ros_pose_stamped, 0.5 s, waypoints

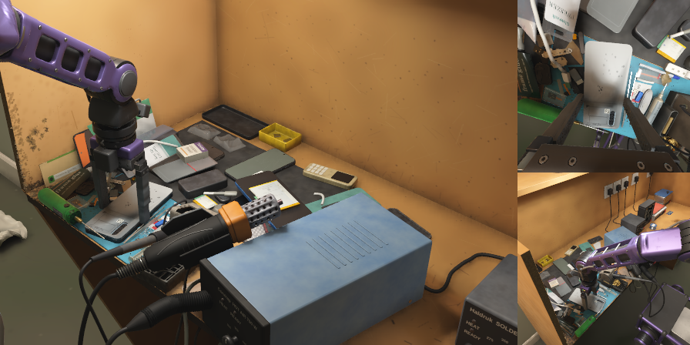R 475 363 803, -1 1 -100, 27 -96 -1, 75. Camera -68 -455 1493, 62 57 -54, 68 -73 1
pose: {position: {x: 0.4754, y: 0.3633, z: 0.8028}, orientation: {x: -0.991, y: -0.134, z: 0.004, w: 0.005}}
gripper: {position: 0.0746}

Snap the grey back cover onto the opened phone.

pose: {position: {x: 0.4743, y: 0.3624, z: 0.8018}, orientation: {x: -0.991, y: -0.135, z: 0.004, w: 0.005}}
gripper: {position: 0.0800}
